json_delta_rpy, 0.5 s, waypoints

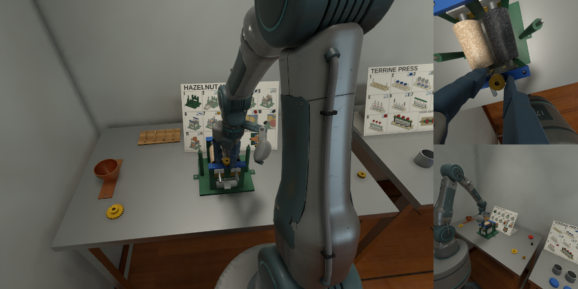R 437 60 156, -1 1 -100, -55 -84 0, 38. Base. Camera -80 147 713, 74 -6 -67, -9 -100 -2

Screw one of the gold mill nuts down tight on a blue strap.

{"arm": {"position": {"x": 2.3, "y": 0.6, "z": 0.5}, "rotation": {"roll": -0.4, "pitch": -0.2, "yaw": 9.5}}, "base": {"forward": 0.0, "left": -0.1, "turn_left": 0.0}}
